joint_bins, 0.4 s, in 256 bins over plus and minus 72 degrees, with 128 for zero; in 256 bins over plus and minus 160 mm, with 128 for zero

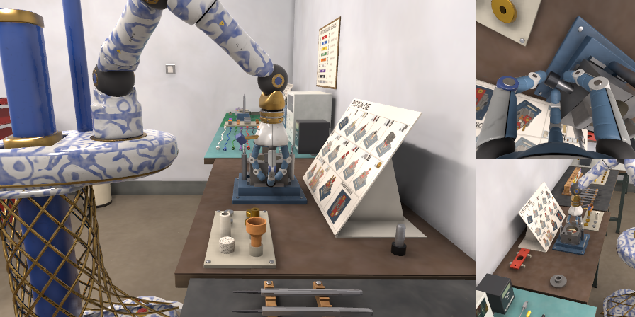R joints 67 51 47 105 -45 47 -72, 456 -227 75, 1 6 -100, 25 97 6, 32, tips 0 -25 146, 20 11 146, -20 11 146. Torso joints 571. Base. Camera 179 -1050 337, 22 95 -24, 97 -23 -1

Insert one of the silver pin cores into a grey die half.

137 134 133 123 130 132 118 59 128 128 128 129 129 128 128 128 128 128 128 128 128
